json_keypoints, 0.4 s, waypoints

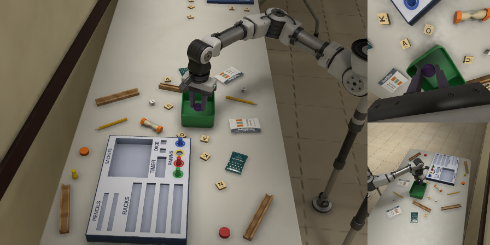R 782 18 83, 0 0 -100, 92 -39 0, 30. Base. Camera 797 1137 1056, 2 -73 -69, -100 -4 1
{"arm": {"points": [782.8, 17.5, 202.7, 759.2, 27.8, 82.8, 805.5, 7.9, 82.6]}, "base": [0.0, 0.0, 0.000]}

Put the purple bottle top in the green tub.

{"arm": {"points": [782.7, 18.1, 154.6, 760.5, 27.5, 34.6, 804.5, 8.5, 34.5]}, "base": [0.1, 0.4, 0.000]}
